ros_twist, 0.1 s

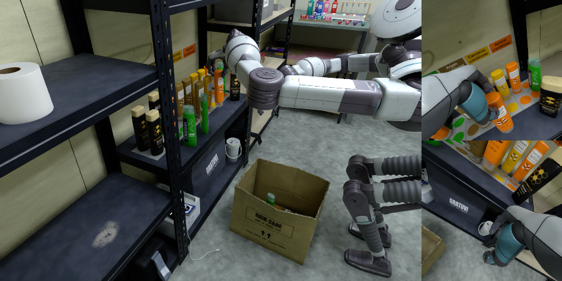R 716 -224 578, -15 0 -99, 99 -1 -15, 51, tips 21 22 153, 30 93 155, 6 94 155. L 969 -76 825, 8 -20 -98, -99 9 -10, 33, tips 22 -30 153, 30 -84 154, 6 -84 154. Base. Camera 350 1212 1339, 38 -74 -55, -89 -46 0

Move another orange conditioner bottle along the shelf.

right_twist: {linear: {x: 0.000, y: 0.000, z: 0.000}, angular: {x: 0.00, y: 0.00, z: 0.00}}
right_gripper: {position: 0.051}
right_thumb: {thumb_x: 0.000, thumb_y: 0.000, thumb_z: 0.000}
right_index: {index_x: 0.000, index_y: 0.000, index_z: 0.000}
right_middle: {middle_x: 0.000, middle_y: 0.000, middle_z: 0.000}
left_twist: {linear: {x: 0.080, y: -0.216, z: -0.025}, angular: {x: 0.00, y: -0.04, z: 0.06}}
left_gripper: {position: 0.018}
left_thumb: {thumb_x: 0.000, thumb_y: 0.000, thumb_z: 0.000}
left_index: {index_x: 0.000, index_y: 0.000, index_z: 0.000}
left_middle: {middle_x: 0.004, middle_y: 0.010, middle_z: -0.006}
cmd_vel: {linear: {x: 0.000, y: 0.000}, angular: {z: 0.00}}
